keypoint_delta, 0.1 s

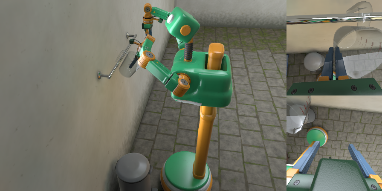R 4 665 1457, 0 100 0, 23 0 97, 80. L -117 732 1269, -54 82 19, 22 -8 97, 4. Camera 1770, -3 61 79, 100 6 0

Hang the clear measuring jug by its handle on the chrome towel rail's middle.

R500500500501500500501500500 L493517501498499497500498506
